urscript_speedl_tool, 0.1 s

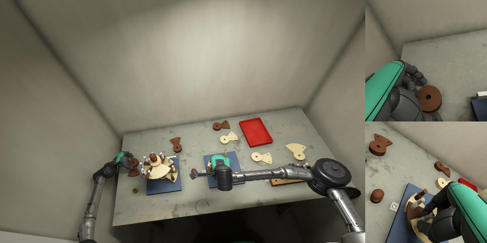R 52 792 321, -3 100 1, 6 -1 100, 0, tips 16 35 124, 16 56 126, 6 45 63, -10 43 56, -22 42 51. L -375 868 421, 39 91 15, 36 0 -93, 41, tips 15 -8 124, 15 -85 125, 6 -43 74, -10 -40 66, -21 -39 59. Base. Camera 1741, -9 79 61, 99 12 0

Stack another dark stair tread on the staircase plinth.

speedl(in_tool([0.005, 0.003, 0.008, 0.00, 0.00, 0.00]), a=5) # right
rq_move(255) # right
set_thumb([0.000, 0.000, 0.000]) # right
set_index([0.000, 0.000, 0.000]) # right
set_middle([0.000, 0.000, 0.000]) # right
set_ring([0.000, 0.000, 0.000]) # right
set_little([0.000, 0.000, 0.000]) # right
speedl(in_tool([0.000, 0.000, 0.000, 0.00, 0.00, 0.00]), a=5) # left
rq_move(147) # left
set_thumb([0.000, 0.000, 0.000]) # left
set_index([0.000, 0.000, 0.000]) # left
set_middle([0.000, 0.000, 0.000]) # left
set_ring([0.000, 0.000, 0.000]) # left
set_little([0.000, 0.000, 0.000]) # left
set_base([0.000, 0.000, 0.00])
